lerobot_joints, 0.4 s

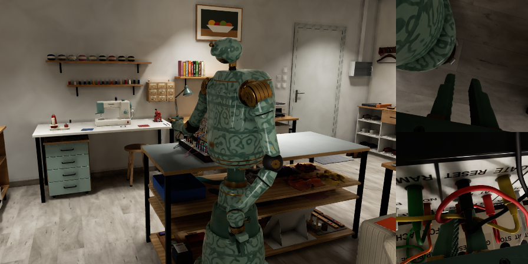R joints 15 29 92 59 -36 -91 109, -64 -743 873, -76 -20 -61, 25 -97 0, 11. L joints -13 11 -16 60 27 -61 27, 105 260 554, -19 0 -98, -1 100 0, 20. Torso joints 417. Base. Camera 807 1411 1404, -37 -91 -20, -93 38 1
{"right_j1.pos": 15.0, "right_j2.pos": 28.7, "right_j3.pos": 91.6, "right_j4.pos": 58.9, "right_j5.pos": -36.4, "right_j6.pos": -91.0, "right_j7.pos": 109.3, "right_grip.pos": 10, "left_j1.pos": -13.3, "left_j2.pos": 10.6, "left_j3.pos": -15.7, "left_j4.pos": 60.3, "left_j5.pos": 27.1, "left_j6.pos": -60.8, "left_j7.pos": 27.0, "left_grip.pos": 18, "t1.pos": 416.5, "forward.pos": 0.0, "left.pos": 0.0, "turn_left.pos": 0.0}

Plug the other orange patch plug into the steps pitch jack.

{"right_j1.pos": 14.8, "right_j2.pos": 28.2, "right_j3.pos": 91.6, "right_j4.pos": 59.2, "right_j5.pos": -36.0, "right_j6.pos": -90.7, "right_j7.pos": 108.6, "right_grip.pos": 23, "left_j1.pos": -13.4, "left_j2.pos": 10.6, "left_j3.pos": -15.7, "left_j4.pos": 60.5, "left_j5.pos": 27.1, "left_j6.pos": -60.9, "left_j7.pos": 27.1, "left_grip.pos": 18, "t1.pos": 416.3, "forward.pos": 0.0, "left.pos": 0.1, "turn_left.pos": 0.0}
